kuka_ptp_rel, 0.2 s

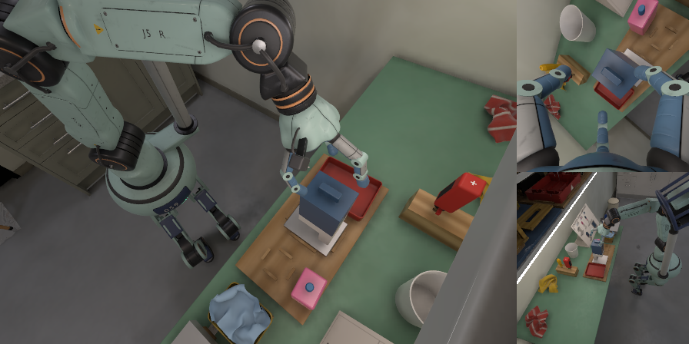R joints -42 4 83 -24 60 -144, 462 299 320, 48 10 -87, -86 -18 -49, 101, tips 0 -59 146, 50 29 146, -51 29 146. Torso joints 156. Base. Camera 576 101 722, -44 22 -87, 63 77 -12

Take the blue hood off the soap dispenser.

PTP_REL {A1 1.00, A2 0.44, A3 2.43, A4 -0.14, A5 -3.02, A6 0.32}
GRIP(101.6)
